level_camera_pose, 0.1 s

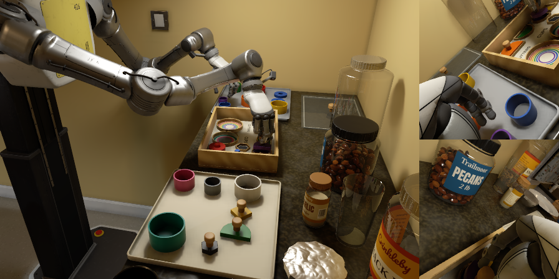R 162 509 950, 1 100 0, 26 -1 -97, 16, tips 16 34 134, 26 66 136, 7 66 135, -11 46 62. L 50 506 1341, -1 100 0, -87 0 49, 50, tips 13 -17 134, 26 -84 136, 6 -84 135, -11 -44 71. Base. Camera 573, -1 48 88, 100 1 0
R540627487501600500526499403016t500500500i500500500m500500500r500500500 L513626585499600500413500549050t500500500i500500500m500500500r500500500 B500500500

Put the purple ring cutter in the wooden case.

R540627487501600500526499403001t499507498i499496499m500496499 L512626585499600500413500549051
